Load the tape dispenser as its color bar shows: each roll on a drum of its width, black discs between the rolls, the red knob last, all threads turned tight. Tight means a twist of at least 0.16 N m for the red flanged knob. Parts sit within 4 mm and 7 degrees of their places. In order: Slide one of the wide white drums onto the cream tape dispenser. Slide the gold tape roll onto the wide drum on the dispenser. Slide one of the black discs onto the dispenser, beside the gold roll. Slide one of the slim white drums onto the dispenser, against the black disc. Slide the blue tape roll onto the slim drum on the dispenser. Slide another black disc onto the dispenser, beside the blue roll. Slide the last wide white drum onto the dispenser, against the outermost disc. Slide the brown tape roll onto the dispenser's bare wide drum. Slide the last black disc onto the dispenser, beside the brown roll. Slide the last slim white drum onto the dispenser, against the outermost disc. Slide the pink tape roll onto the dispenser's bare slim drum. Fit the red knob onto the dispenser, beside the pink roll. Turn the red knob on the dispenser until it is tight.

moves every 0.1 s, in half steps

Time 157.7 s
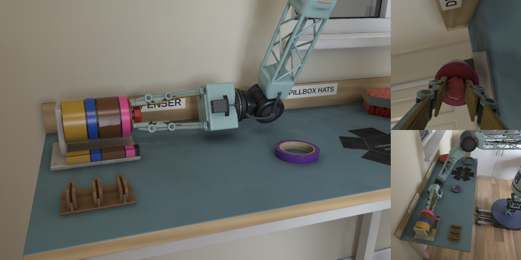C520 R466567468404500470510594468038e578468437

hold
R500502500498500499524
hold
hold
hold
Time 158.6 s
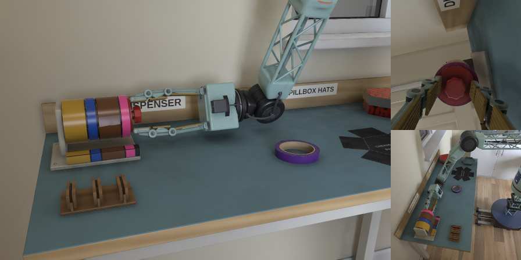C520 R466567468404500470510594467062e578467437

R540496509500500500528
R556474504
R559452490500498500500
R556432473
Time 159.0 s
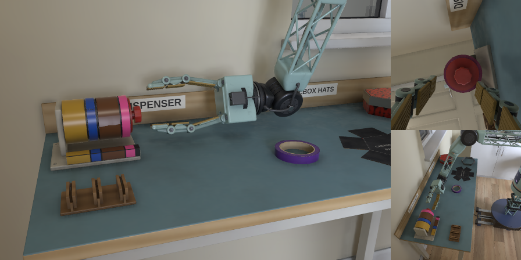C520 R478560467404500472510594467090e584459440

R551426465
R546424463
R539432468
R526450475
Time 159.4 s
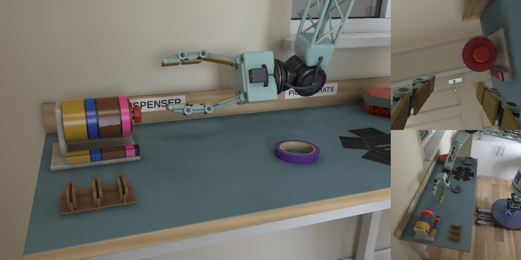C520 R488545460404501473510594467090e589438439

R517466484
R509484491
hold
hold
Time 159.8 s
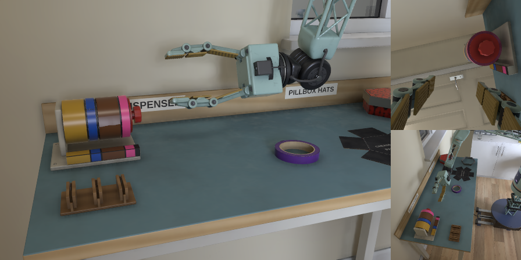C520 R489542458404501471511594467090e591434439

hold
hold
hold
hold
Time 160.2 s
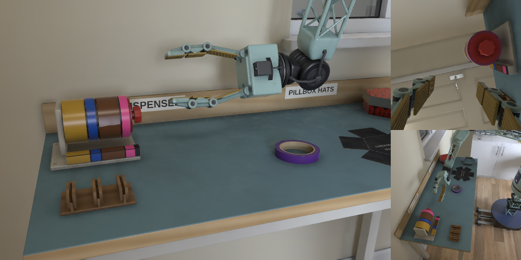C520 R489542458405500470510594467090e591434439

hold
hold
hold
hold
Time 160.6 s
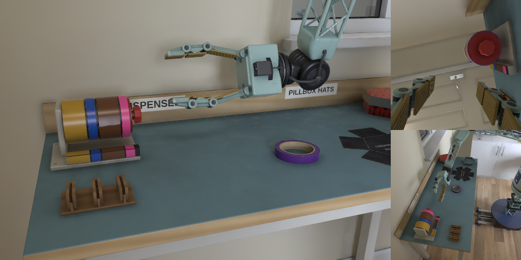C520 R489542458405500470510594467090e591434439

hold
hold
hold
hold
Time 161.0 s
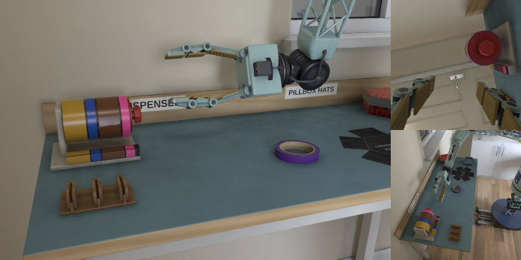C520 R489542458405500470510594467090e591434439

done
